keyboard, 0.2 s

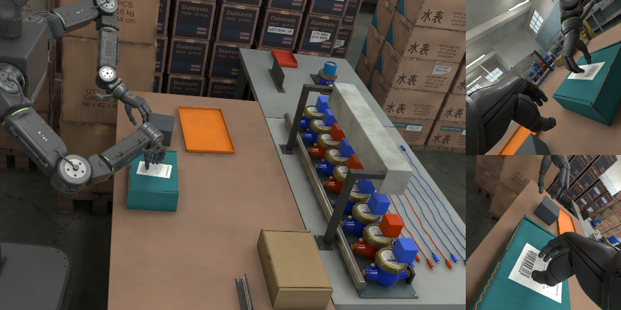R -95 1111 1535, 0 100 0, 16 0 99, 26, tips 13 20 104, 18 59 105, 4 59 106, -11 59 103, -23 61 92. L -159 1062 1718, 38 91 -17, -83 42 36, 32, tips 13 -17 105, 18 -61 105, 3 -62 105, -10 -62 102, -24 -63 92. Base. Camera 2053, 10 55 83, 98 -18 0

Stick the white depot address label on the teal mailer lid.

R> a12 f13 q2 L> a1
